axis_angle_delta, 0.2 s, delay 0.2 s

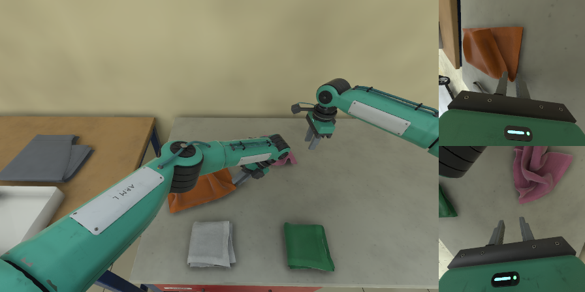R 652 -342 967, 0 -1 -100, 100 1 0, 34. L 574 -74 830, -15 62 -77, 18 -75 -64, 18. Base. Head 0 46. Camera 137 -3 1483, 69 0 -72, 0 -100 0

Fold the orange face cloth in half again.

right position: 0.0 0.0 0.0
left position: 0.6 -2.2 2.2; rotation: -0.98 -0.21 0.00 13.0; gripper: 2.2
base: 0.0 0.0 0.0
